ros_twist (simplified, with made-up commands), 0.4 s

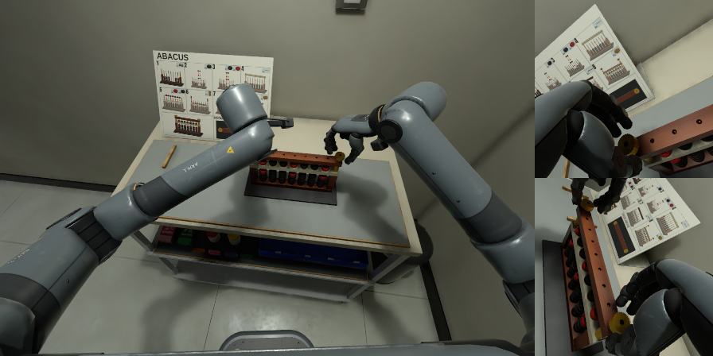R 552 -207 184, 1 -1 -100, 78 63 0, 35, tips 17 21 124, 26 72 125, 6 72 124, -13 40 64. L 591 24 184, 1 0 -100, -100 -5 -1, 34, tips 17 -21 124, 26 -72 125, 6 -72 125, -13 -40 64. Camera 125 -3 634, 62 -2 -79, -3 -100 0

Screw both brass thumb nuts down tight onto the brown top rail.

right_twist: {linear: {x: 0.000, y: -0.003, z: 0.002}, angular: {x: -0.01, y: 0.01, z: 1.57}}
right_gripper: {position: 0.034}
right_thumb: {thumb_x: 0.000, thumb_y: 0.000, thumb_z: 0.000}
right_index: {index_x: 0.000, index_y: 0.000, index_z: 0.000}
right_middle: {middle_x: 0.000, middle_y: 0.000, middle_z: 0.000}
right_ring: {ring_x: 0.001, ring_y: 0.000, ring_z: 0.002}
left_twist: {linear: {x: 0.000, y: 0.000, z: 0.003}, angular: {x: -0.01, y: 0.00, z: 0.38}}
left_gripper: {position: 0.035}
left_thumb: {thumb_x: 0.000, thumb_y: 0.000, thumb_z: 0.000}
left_index: {index_x: 0.000, index_y: 0.000, index_z: 0.000}
left_middle: {middle_x: 0.000, middle_y: 0.000, middle_z: 0.000}
left_ring: {ring_x: 0.001, ring_y: -0.001, ring_z: 0.005}
